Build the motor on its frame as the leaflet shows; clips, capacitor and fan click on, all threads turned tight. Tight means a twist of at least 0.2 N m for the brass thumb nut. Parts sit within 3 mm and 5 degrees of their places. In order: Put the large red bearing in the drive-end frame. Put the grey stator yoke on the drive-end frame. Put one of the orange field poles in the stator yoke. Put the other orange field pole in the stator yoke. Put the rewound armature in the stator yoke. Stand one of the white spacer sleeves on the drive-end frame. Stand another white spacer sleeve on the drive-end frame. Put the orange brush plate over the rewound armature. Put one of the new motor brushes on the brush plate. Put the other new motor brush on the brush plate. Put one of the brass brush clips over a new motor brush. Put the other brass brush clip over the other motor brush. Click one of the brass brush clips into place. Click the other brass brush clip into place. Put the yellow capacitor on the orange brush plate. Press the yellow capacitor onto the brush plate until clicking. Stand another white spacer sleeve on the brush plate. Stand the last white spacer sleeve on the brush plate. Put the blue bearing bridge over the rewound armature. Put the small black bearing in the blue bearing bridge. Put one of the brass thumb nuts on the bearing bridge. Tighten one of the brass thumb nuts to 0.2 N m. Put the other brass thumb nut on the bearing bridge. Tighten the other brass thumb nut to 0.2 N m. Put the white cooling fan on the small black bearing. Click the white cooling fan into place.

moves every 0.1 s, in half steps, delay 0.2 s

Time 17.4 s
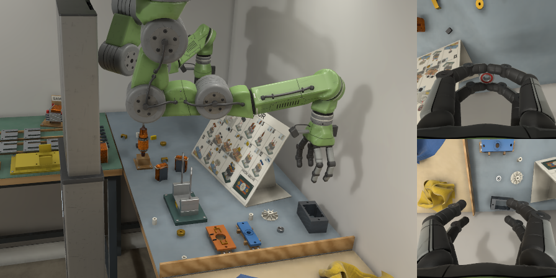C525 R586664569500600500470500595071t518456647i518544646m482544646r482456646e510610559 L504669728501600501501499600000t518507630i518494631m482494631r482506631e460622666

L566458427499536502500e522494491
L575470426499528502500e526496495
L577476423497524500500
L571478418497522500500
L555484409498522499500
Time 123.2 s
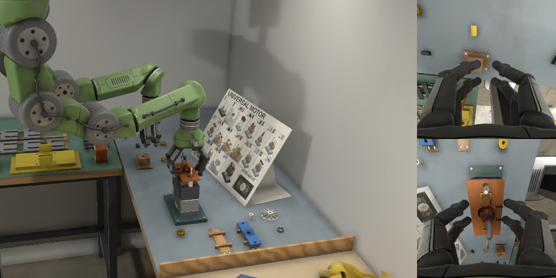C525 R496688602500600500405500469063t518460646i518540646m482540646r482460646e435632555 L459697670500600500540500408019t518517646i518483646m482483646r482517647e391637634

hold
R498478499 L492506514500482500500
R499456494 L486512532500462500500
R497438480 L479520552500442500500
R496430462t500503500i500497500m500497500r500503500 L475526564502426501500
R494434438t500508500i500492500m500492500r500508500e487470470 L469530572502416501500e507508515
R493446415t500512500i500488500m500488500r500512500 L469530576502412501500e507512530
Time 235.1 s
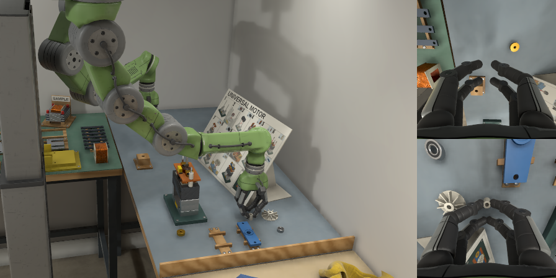C525 R548719598500600500404500471007t518489647i518513647m482505645r482494645e481641564 L452697707500600500595500531014t518515647i518485646m482485647r482515647e412640641

R498434499
R493420500
R479412505
R462414511499498502500
R444422518
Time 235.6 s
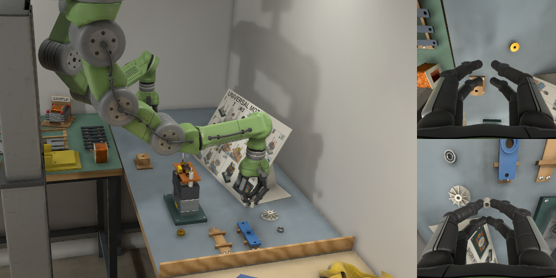C525 R546700599501600501404501471007t518489647i518513647m482505645r482494645e477640563 L452697707500600500595500531014t518515647i518485646m482485647r482515647e412639641

R429432525
R420442528
R416448530
R413452530
R411454529499498502500
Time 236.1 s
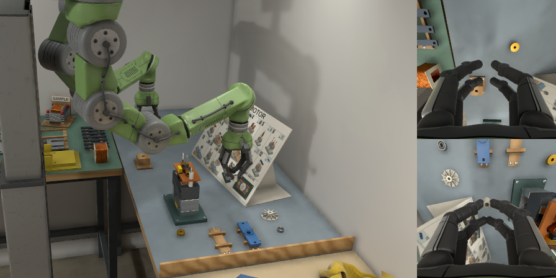C525 R527684606501600500404501470007t518489647i518513647m482505645r482494645e466640562 L452697707500600500595500531014t518515647i518485646m482485647r482515647e412640641

R411454529
R413456530
R413456530
R414458529
R421462526
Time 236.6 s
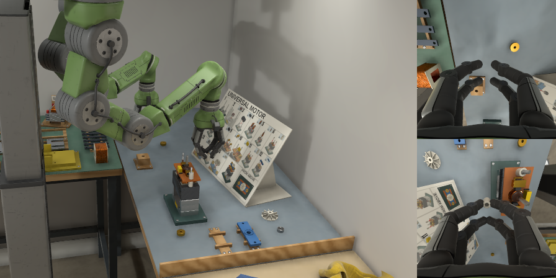C525 R507673613501600500405501470007t518489647i518513647m482505645r482494645e456636561 L452697707500600500595500531014t518515647i518485646m482485647r482515647e412640641

R432472522
R452488514
R472502507
R489506502
R496504499502498501500
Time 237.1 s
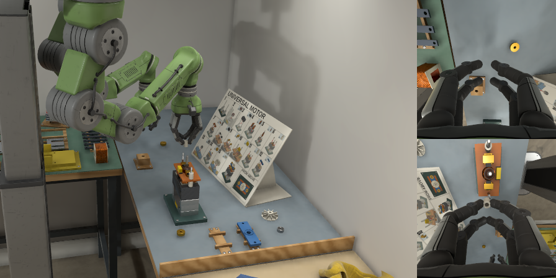C525 R491668618500600500405500470007t518489647i518513647m482505645r482494645e450633560 L452697707500600500595500531014t518515647i518485646m482485647r482515647e412640641

hold
hold
R498510496
R498522496e500510497
R498524496e498506496
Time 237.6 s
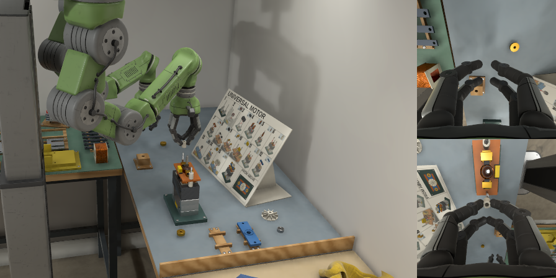C525 R491669618500600500405500469007t518489647i518513647m482505645r482494645e450634559 L452697707500600500595500531014t518515647i518485646m482485647r482515647e412640641

R498520499e497504498
R498518499498500499500e498504499
R497514498e498504499
R498506496
R500502497
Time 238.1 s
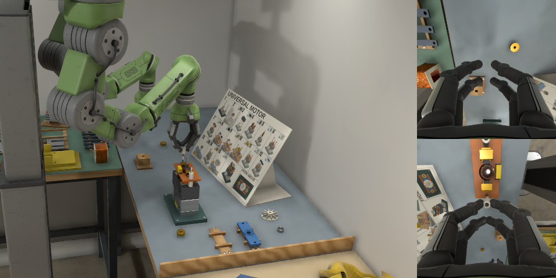C525 R491675618500600499405500469007t518489647i518513647m482505645r482494645e450636558 L452697707500600500595500531014t518515647i518485646m482485647r482515647e412640641

hold
hold
R500516497
R500532497e496512495
R500534497e496508492
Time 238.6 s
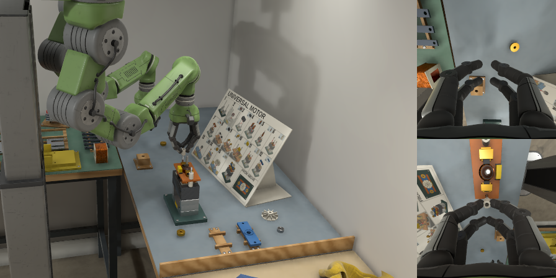C525 R491676618500600499405500469007t518489647i518513647m482505645r482494645e449637558 L452697707500600500595500531014t518515647i518485646m482485647r482515647e412640641

R498528496
R500522497
R500516497t500509496i500486494m500490495r500510495
Rt500503499i500495499m500496499r500504499
Rt500499500i500501500m500501500r500499500
